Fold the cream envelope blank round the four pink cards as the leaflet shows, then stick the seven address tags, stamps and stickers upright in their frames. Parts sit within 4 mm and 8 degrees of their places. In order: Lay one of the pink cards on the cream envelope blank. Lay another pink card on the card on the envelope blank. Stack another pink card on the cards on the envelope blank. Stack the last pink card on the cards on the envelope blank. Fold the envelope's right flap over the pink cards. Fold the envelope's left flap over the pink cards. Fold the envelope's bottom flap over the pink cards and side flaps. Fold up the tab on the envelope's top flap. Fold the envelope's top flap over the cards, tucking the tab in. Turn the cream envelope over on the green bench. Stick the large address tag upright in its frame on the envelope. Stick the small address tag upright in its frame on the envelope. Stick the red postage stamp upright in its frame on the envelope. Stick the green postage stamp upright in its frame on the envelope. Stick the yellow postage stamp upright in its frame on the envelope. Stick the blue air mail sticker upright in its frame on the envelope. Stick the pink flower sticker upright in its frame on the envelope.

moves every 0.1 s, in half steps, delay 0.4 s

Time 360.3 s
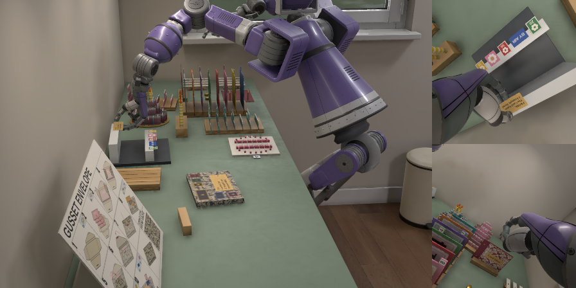C522 R499618830466594497406466493000t533578594i528610621m505540564r490538559e610578855 L415662696419559497442420483023t515472624i523434625m506435625r490459566e481574741

L499508494501500486500
L501502493501500498500
L505498491500500513500e504480501
L506496489498500522500
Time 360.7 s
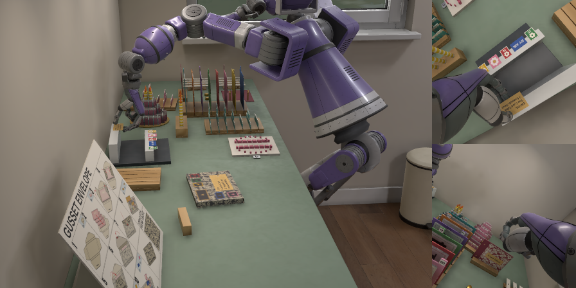C522 R499618830466594497406466493000t533578594i528610621m505540564r490538559e610578855 L414664697436577492424436490023t515472624i524434625m506434625r490459566e479583743

L508492493496500528500
L508490496496500528500
L506488499496500518500
L503490500499500507500
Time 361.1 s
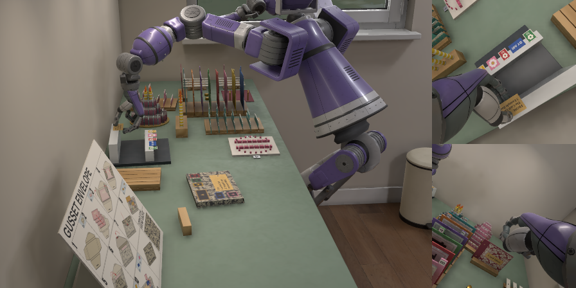C522 R499618830466594497406466493000t533578594i528610621m505540564r490538559e610578855 L414665695437577492423437490024t515472624i524434625m506434625r490459566e478583741

L498492499
L498494499
L498492499i499501500
Lm500502499
